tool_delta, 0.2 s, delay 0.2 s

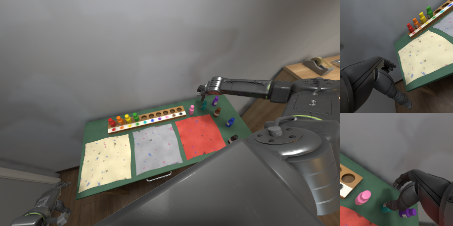R 189 566 517, 0 100 0, -15 0 99, 40, tips 12 13 105, 20 65 106, 5 66 105, -8 33 55, -17 33 50. L -383 563 5, 0 100 0, 47 0 -88, 81, tips 13 10 103, 18 -89 104, 3 -90 105, -11 -90 102, -24 -88 86. Base. Head -28 55. Camera 1501, 0 82 57, 100 0 0

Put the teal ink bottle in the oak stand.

R453504529500499504501t500500500i500500500m500500500l500500500 L500500500 B500500500 E500500
